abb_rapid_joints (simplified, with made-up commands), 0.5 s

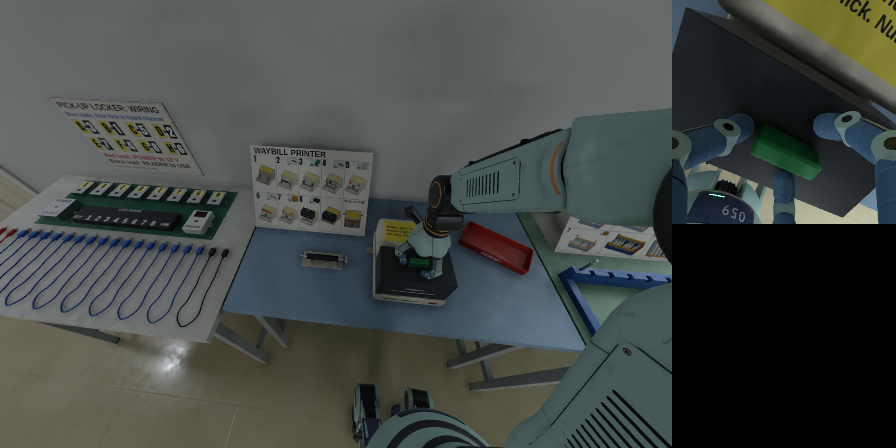R joints -4 9 121 -1 41 96, 373 24 150, 0 0 -100, -2 -100 0, 52, tips 0 -34 147, 29 17 147, -29 17 146. Torso joints 250. Base. Camera 50 217 692, 63 6 -78, 9 -100 0
MoveAbsJ [-3.7,8.7,121.4,-1.1,40.8,95.7], v10, fine, tool0;
g_MoveTo 51.8;
Set_thumb [0.0,-34.0,146.7];
Set_index [29.4,16.7,146.9];
Set_middle [-29.3,17.1,146.4];
Set_torso [249.7];
Set_base [0.0,0.0,0.0];

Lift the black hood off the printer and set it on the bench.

MoveAbsJ [-3.7,8.6,121.5,-1.1,40.8,95.7], v10, fine, tool0;
g_MoveTo 39.1;
Set_thumb [0.0,-26.8,146.7];
Set_index [22.5,12.6,146.9];
Set_middle [-23.9,13.4,146.5];
Set_base [-0.2,-0.2,0.0];
